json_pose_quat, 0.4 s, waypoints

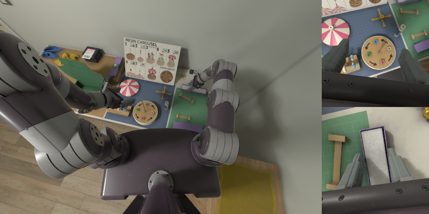R 566 -241 39, 12 41 -90, 97 -26 1, 47. L 330 174 323, 54 -42 -73, -64 -76 -3, 94. Base. Camera 3 -2 888, 42 -1 -91, -2 -100 0
{"right": {"position": [0.566, -0.241, 0.039], "rotation": [0.130, -0.775, -0.593, -0.175], "gripper": 0.047}, "left": {"position": [0.330, 0.174, 0.323], "rotation": [0.111, 0.872, -0.325, 0.349], "gripper": 0.094}, "base": [0.000, 0.000, 0.000]}

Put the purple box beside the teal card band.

{"right": {"position": [0.564, -0.248, 0.039], "rotation": [0.117, -0.781, -0.593, -0.156], "gripper": 0.055}, "base": [0.000, 0.000, 0.001]}
